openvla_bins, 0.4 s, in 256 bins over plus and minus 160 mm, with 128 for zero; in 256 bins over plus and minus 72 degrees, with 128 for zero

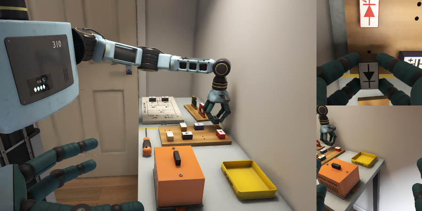R -67 96 238, 81 -4 59, 57 34 -75, 112, tips 19 -66 131, 19 66 131, -19 66 131, -19 -66 131. L 249 55 850, -1 93 37, -100 2 -9, 17, tips 19 15 130, 19 -18 130, -19 -16 131, -19 18 130. Base. Camera 435, 1 -93 -37

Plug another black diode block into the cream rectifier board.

128 128 128 128 128 128 255 128 128 128 128 128 128 128 128 128 128 128 128 86 72 166 127 168 143 7 128 128 128 128 128 128 128 128 128 128 128 128 128 128 128
